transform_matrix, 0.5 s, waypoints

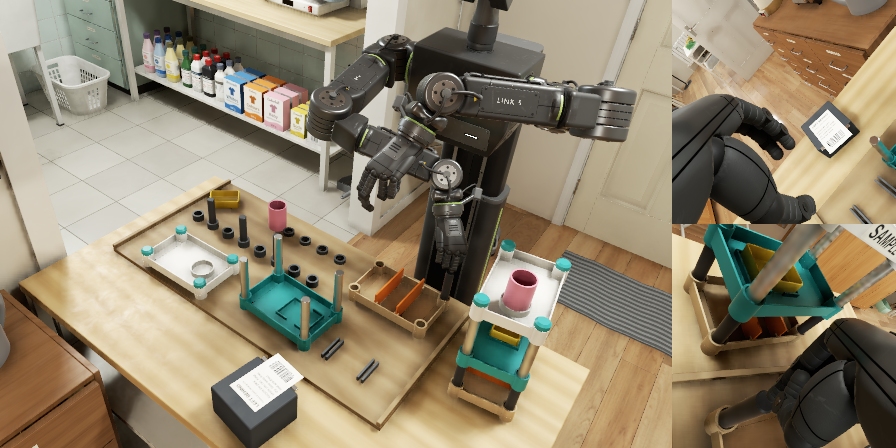R 397 170 978, 0 0 -100, 71 70 0, 0, tips 18 37 67, 14 40 105, 5 37 63, -8 34 56, -19 33 50. L 607 86 1234, 0 0 -100, -97 26 0, 40, tips 13 -13 104, 20 -65 105, 5 -66 106, -9 -34 56, -18 -33 50. Base. Camera 1333 476 1796, -67 -44 -61, -58 81 6
right matrix: -0.705 0.710 -0.001 0.397 0.710 0.705 0.001 0.170 0.002 0.000 -1.000 0.978; gripper: 0.000; thumb: 0.018 0.037 0.067; index: 0.014 0.040 0.105; middle: 0.005 0.037 0.063; ring: -0.008 0.034 0.056; little: -0.019 0.033 0.050
left matrix: -0.256 -0.967 0.003 0.607 -0.967 0.256 -0.002 0.086 0.001 -0.004 -1.000 1.234; gripper: 0.040; thumb: 0.013 -0.013 0.104; index: 0.020 -0.065 0.105; middle: 0.005 -0.066 0.106; ring: -0.009 -0.034 0.056; little: -0.018 -0.033 0.050
base: 0.000 0.000 0.000

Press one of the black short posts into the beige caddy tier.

right matrix: -0.705 0.710 0.000 0.396 0.710 0.705 0.002 0.170 0.001 0.001 -1.000 0.959; index: 0.014 0.041 0.105; ring: -0.009 0.034 0.056; little: -0.018 0.033 0.050
left matrix: -0.256 -0.967 0.003 0.607 -0.967 0.256 0.000 0.086 -0.001 -0.003 -1.000 1.235; index: 0.020 -0.066 0.105; middle: 0.005 -0.065 0.106; ring: -0.009 -0.034 0.055
